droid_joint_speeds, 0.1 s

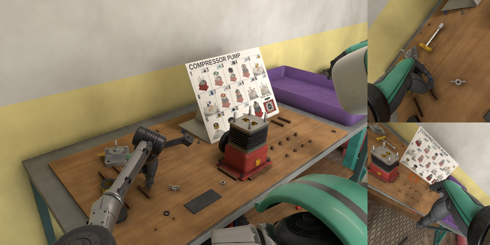R joints 130 90 -80 117 98 -89 19, 416 -345 286, 1 1 -100, 98 19 1, 96, tips 15 -12 123, 21 106 124, 4 106 125, -13 107 122, -28 104 102. L joints 80 61 -72 106 59 -63 38, 575 241 30, 0 1 -100, -99 16 0, 1, tips 15 -35 124, 16 -58 125, 7 -44 63, -10 -42 56, -22 -42 51. Torso joints 197. Base. Camera -82 492 578, 78 -43 -46, -48 -87 1

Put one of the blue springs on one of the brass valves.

[0.00, 0.00, 0.00, 0.00, 0.00, 0.00, 0.00, 0.00, 0.000, 0.000, 0.000, 0.000, 0.000, 0.000, 0.000, 0.000, 0.000, 0.000, 0.000, 0.000, 0.000, 0.000, 0.000, 0.10, -0.02, 0.07, 0.04, 0.09, -0.17, -0.01, 1.00, 0.000, 0.000, 0.000, 0.000, 0.000, 0.000, 0.000, 0.000, 0.000, 0.000, 0.000, 0.000, 0.000, 0.000, 0.000, 0.000, 0.000, 0.000, 0.00]
